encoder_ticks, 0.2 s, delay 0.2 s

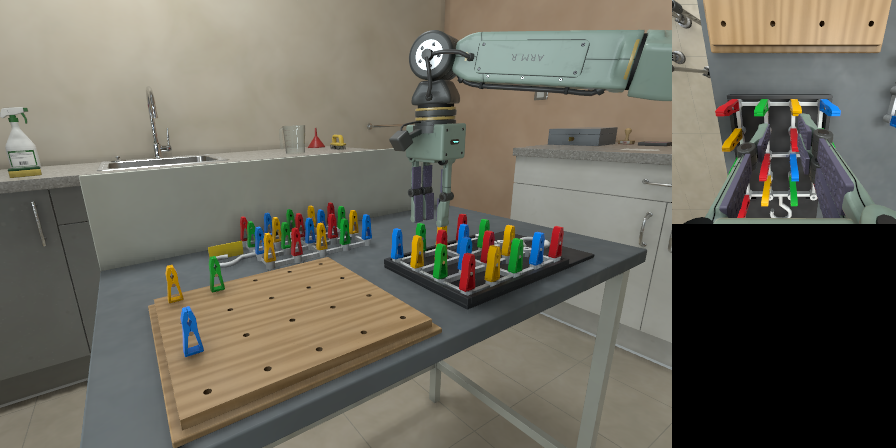R joints 52 109 -79 97 -70 98 -65, 723 -8 125, 0 0 -100, 92 39 0, 34. Torso joints 546. Camera 146 228 281, 96 -11 -27, -13 -99 -4
2645,3287,1151,3150,1254,3166,1308,34,546

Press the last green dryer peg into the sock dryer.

2506,3305,1130,3132,1268,3147,1424,34,546
